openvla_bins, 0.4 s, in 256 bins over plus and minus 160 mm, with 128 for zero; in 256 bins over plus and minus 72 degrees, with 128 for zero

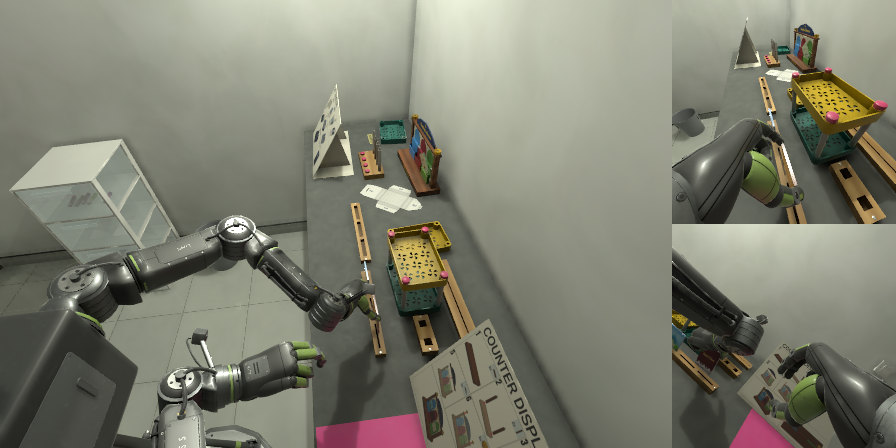R -57 276 646, 58 44 69, 73 -64 -21, 39, tips 15 20 124, 23 74 125, 7 74 125, -10 40 66, -21 39 59. L 103 217 910, 63 53 57, 11 66 -74, 47, tips 15 -5 124, 14 -89 125, 6 -45 65, -10 -42 57, -22 -41 52. Base. Camera 925, -8 -72 -69

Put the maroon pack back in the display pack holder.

128 128 128 128 128 128 105 128 128 128 128 128 128 128 128 128 128 128 128 128 128 128 129 143 111 128 128 128 86 128 128 128 128 128 128 128 128 128 128 128 128 128 128 128 128 128 128
